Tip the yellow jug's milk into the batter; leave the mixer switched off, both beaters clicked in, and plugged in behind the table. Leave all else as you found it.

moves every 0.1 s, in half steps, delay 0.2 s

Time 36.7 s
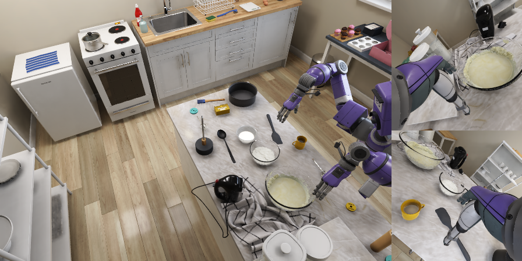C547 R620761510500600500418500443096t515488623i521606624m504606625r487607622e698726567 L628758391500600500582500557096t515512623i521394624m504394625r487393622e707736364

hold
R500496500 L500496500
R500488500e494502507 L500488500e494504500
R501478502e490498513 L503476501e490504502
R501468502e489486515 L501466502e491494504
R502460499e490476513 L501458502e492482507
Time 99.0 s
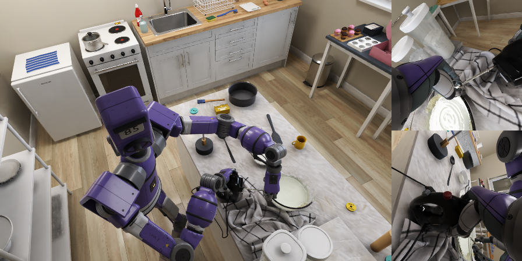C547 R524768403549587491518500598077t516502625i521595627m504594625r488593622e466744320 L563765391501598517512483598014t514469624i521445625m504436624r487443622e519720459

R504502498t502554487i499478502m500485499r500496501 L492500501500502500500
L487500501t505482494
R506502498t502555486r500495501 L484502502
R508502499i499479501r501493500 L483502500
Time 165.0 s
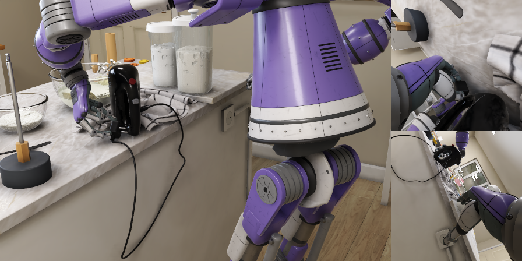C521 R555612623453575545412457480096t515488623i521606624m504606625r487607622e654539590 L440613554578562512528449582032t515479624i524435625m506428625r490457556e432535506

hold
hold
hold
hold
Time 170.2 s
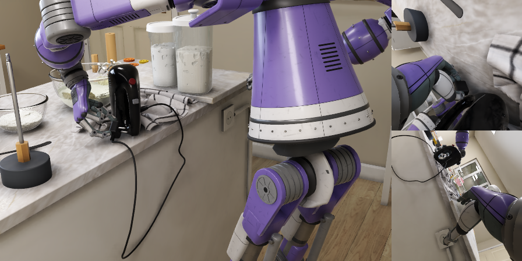C521 R555612623453575545412457480096t515488623i521606624m504606625r487607622e654539590 L440613554578562512528449582032t515479624i523434624m507428625r490457556e432535506

hold
hold
hold
hold
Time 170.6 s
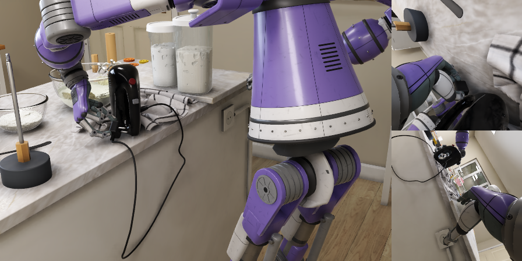C521 R555612623453575545412457480096t515488623i521606624m504606625r487607622e654539590 L440613554578562512528449582032t515479624i523434624m507428625r490457556e432535506

hold
hold
hold
Lt500487497
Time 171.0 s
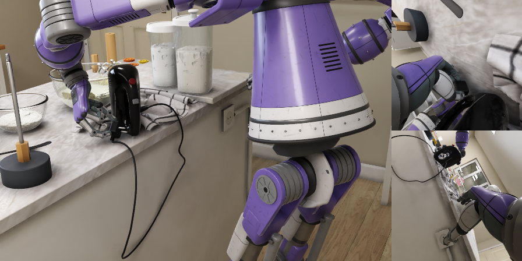C521 R555612623453575545412457480096t515488623i521606624m504606625r487607622e654539590 L440613554578562512528449582032t515479624i523434624m507428625r490457556e432535506

hold
hold
hold
hold
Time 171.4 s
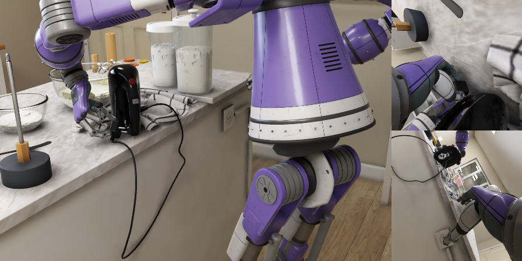C521 R555612623453575545412457480096t515488623i521606624m504606625r487607622e654539590 L440613554578562512528449582032t515478624i523434624m507428625r490457556e432535506

hold
hold
hold
hold
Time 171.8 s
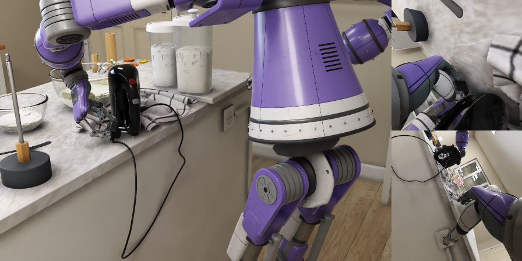C521 R555612623453575545412457480096t515488623i521606624m504606625r487607622e654539590 L440613554578562512528449582032t515478624i523434624m507428625r490457556e432535506

hold
hold
L493482494e495484495
L489466487
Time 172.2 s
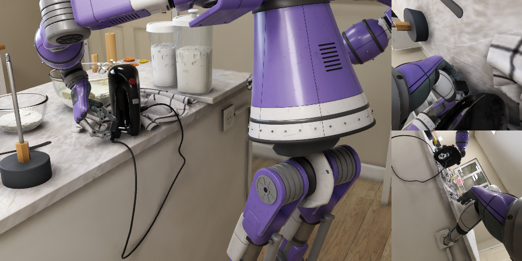C521 R555612623453575545412457480096t515488623i521606624m504606625r487607622e654539590 L440613554578562512528449582032t515478624i523434624m507428625r490457556e432535506

L488458482
L495462478t499486498i500502500
L503466472t500484497i500503500m499511497
L508472469t500482496i500504499m499513496
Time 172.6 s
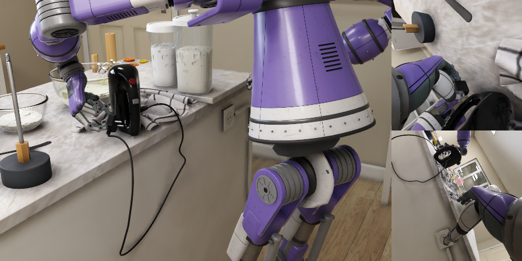C521 R555612623453575545412457480096t515488623i521606624m504606625r487607622e654539590 L438606551577562513528449581032t515478624i523434625m507428625r490457556e430530501

L508484479i499505499
Lt500480495i499507498m500516495
hold
hold
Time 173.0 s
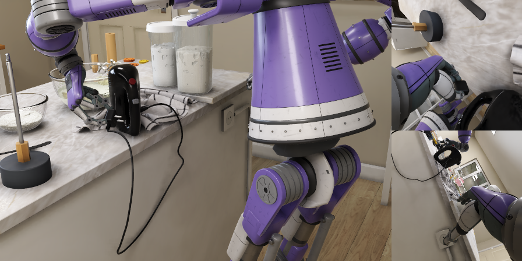C521 R555612623453575545412457480096t515488623i521606624m504606625r487607622e654539590 L439602546577562513528449581031t515478624i523434625m506428625r490457556e430528496

hold
hold
hold
hold
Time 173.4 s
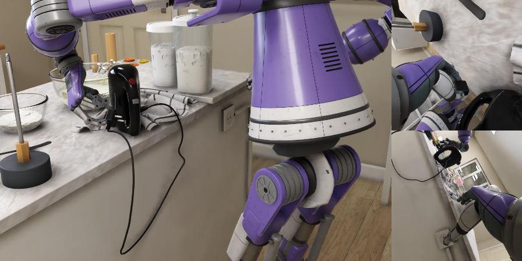C521 R555612623453575545412457480096t515488623i521606624m504606625r487607622e654539590 L439602546578562512528449581031t515478624i524434625m507428625r490457556e430528496

hold
hold
hold
hold
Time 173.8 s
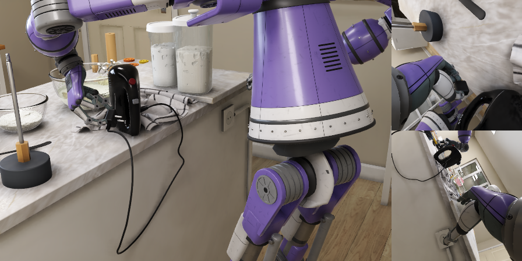C521 R555612623453575545412457480096t515488623i521606624m504606625r487607622e654539590 L439602546578562512528449582031t515478624i524434625m507428625r490457556e430528496

hold
hold
hold
hold
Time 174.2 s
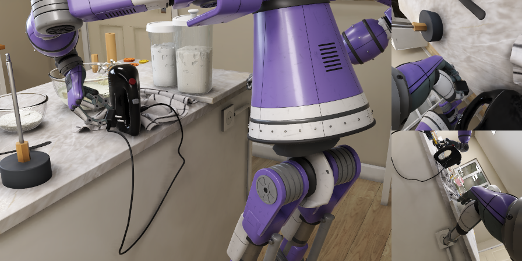C521 R555612623453575545412457480096t515488623i521606624m504606625r487607622e654539590 L439602546578562512528449582031t515478624i524434625m507428625r490457556e430528496

hold
hold
hold
Lt502480495m499515495
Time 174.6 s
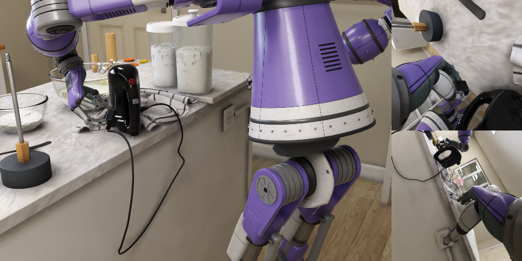C521 R555612623453575545412457480096t515488623i521606624m504606625r487607622e654539590 L439602546578562512528449582031t515478624i524434625m507428625r490457556e430528496

hold
hold
hold
hold
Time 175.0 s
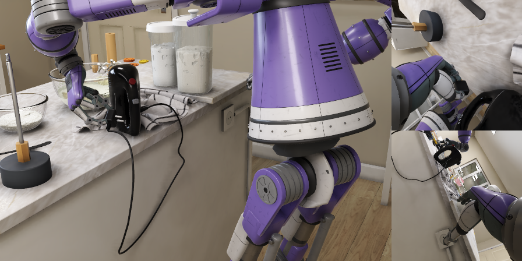C521 R555612623453575545412457480096t515488623i521606624m504606625r487607622e654539590 L439602546578562512528449582031t516478624i524434625m507428625r490457556e430528496

hold
hold
hold
hold
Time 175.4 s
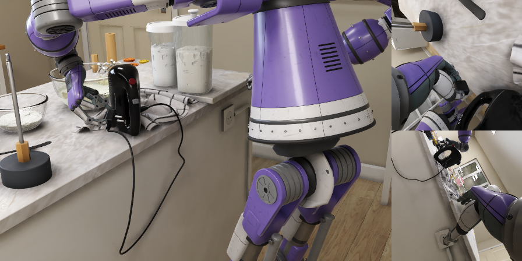C521 R555612623453575545412457480096t515488623i521606624m504606625r487607622e654539590 L439602546578562512528449582031t516478624i524434625m507428625r490457556e430528496

hold
hold
hold
hold
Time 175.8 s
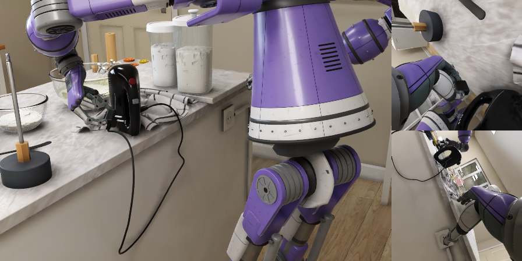C521 R555612623453575545412457480096t515488623i521606624m504606625r487607622e654539590 L439602546578562512528449582031t516478624i524434625m507428625r490457556e430528496

hold
hold
hold
Lt500480495
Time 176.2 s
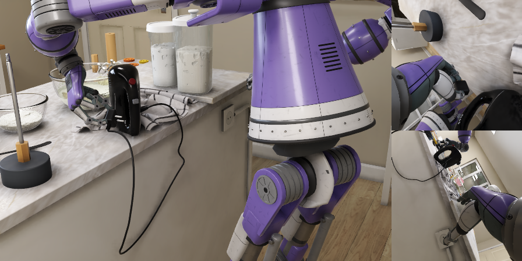C521 R555612623453575545412457480096t515488623i521606624m504606625r487607622e654539590 L439602546578562512528449582031t516478624i524434625m507428625r490457556e430528496

hold
hold
hold
hold
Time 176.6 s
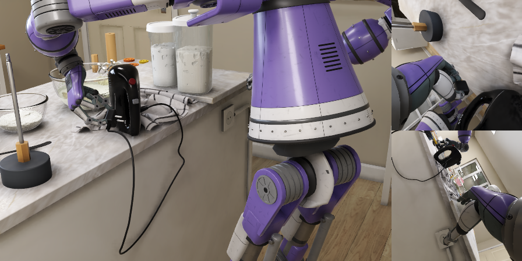C521 R555612623453575545412457480096t515488623i521606624m504606625r487607622e654539590 L439602546578562512528449582031t516478624i524434625m507428625r490457556e430528496

hold
hold
hold
hold
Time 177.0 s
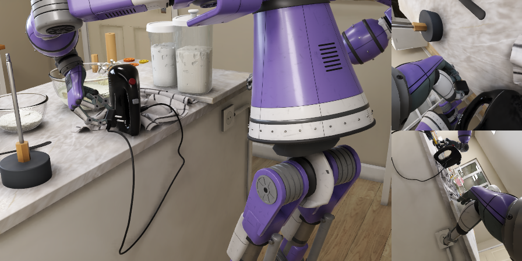C521 R555612623453575545412457480096t515488623i521606624m504606625r487607622e654539590 L439602546578562512528449582031t516478624i524434625m507428625r490457556e430528496

hold
hold
hold
hold
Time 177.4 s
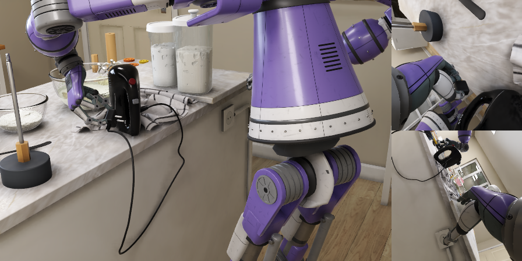C521 R555612623453575545412457480096t515488623i521606624m504606625r487607622e654539590 L439602546578562512528449582031t516478624i524434625m507428625r490457556e430528496

hold
hold
hold
hold
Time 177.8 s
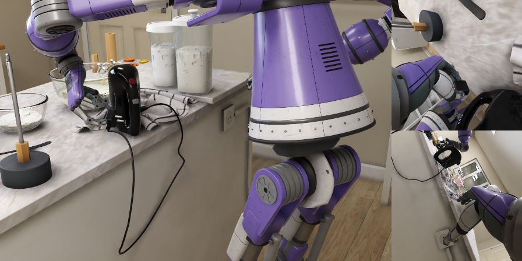C521 R555612623453575545412457480096t515488623i521606624m504606625r487607622e654539590 L439602546578562512528449582031t516478624i524434625m507428625r490457556e430528496

hold
hold
hold
L513492481
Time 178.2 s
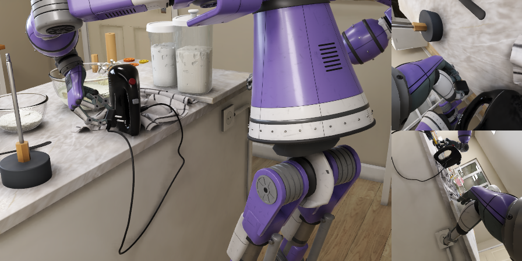C521 R555612623453575545412457480096t515488623i521606624m504606625r487607622e654539590 L439602546578562512528449582031t516478624i524434625m507428625r490457556e430528496

L531484461
L547478446
L559476441499504498500
L566476445494520490500
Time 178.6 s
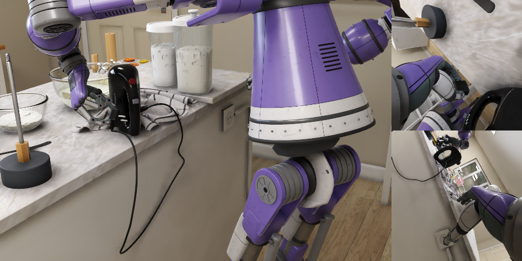C521 R555612623453575545412457480096t515488623i521606624m504606625r487607622e654539590 L445600540577562512528449581031t516478624i524434625m507428625r490457556e431526487

L568474456491536485500
L552466476494546492500
L536456489498554501500
L525450498500556506500
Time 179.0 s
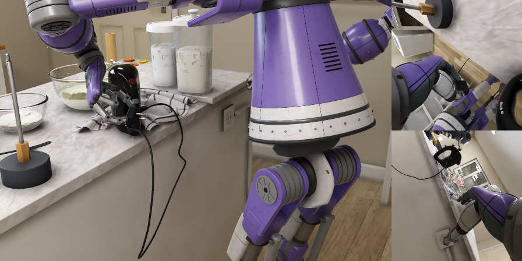C521 R555612623453575545412457480096t515488623i521606624m504606625r487607622e654539590 L458594530581558493542450576031t516478624i524434625m507428625r490457556e432524483

L521450499500554506500e492488531
L522448502500556506500
L524454502498556506500
L531468506496554499500e491488556
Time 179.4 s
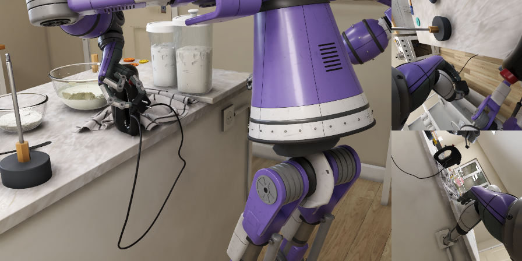C521 R555612623453575545412457480096t515488623i521606624m504606625r487607622e654539590 L463583528569562462571453552031t516478624i524434625m507428625r490457556e431522489

L539482510494552492500e493482573
L547500517490550485500e495484588
L553514520487550480500e503490604
L556520521483550477500e511490615
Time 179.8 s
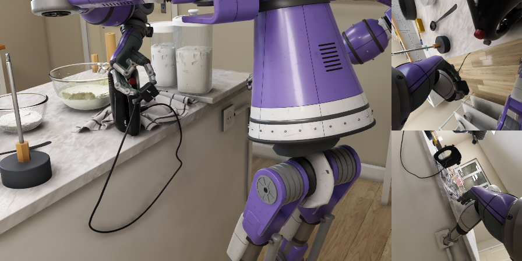C521 R555612623453575545412457480096t515488623i521606624m504606625r487607622e654539590 L470579529551558436584451523031t516478624i524434625m507428625r490457556e429520503

L558522522483548477500e521488617
L558522522485548477500e532488620
L559522520485550477500e543488619
L557522519485548479500e551498611
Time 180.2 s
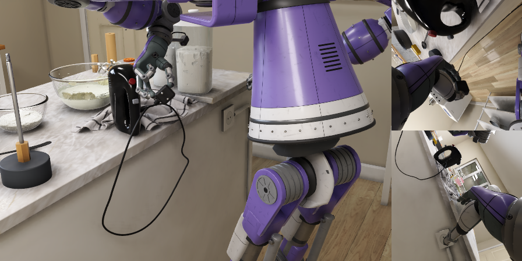C521 R555612623453575545412457480096t515488623i521606624m504606625r487607622e654539590 L481583533531542414579439499031t516478624i524434625m507428625r490457556e433517529

L557524519485548479500e556516600
L551538520485548479500t499480495
L539552523484548481500
L526576528482548483500
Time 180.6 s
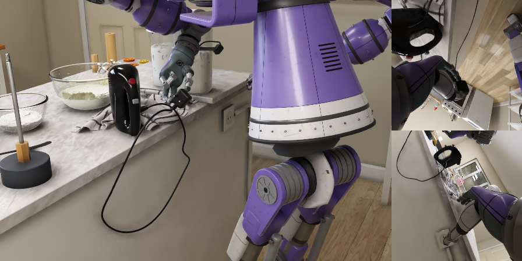C521 R555612623453575545412457480096t515488623i521606624m504606625r487607622e654539590 L492588536503528404565426481031t515478624i524434625m507428625r490457556e445521550

L513592528479548484500
L507604529479548484500
L504608530479548484500
L504610530479550484500
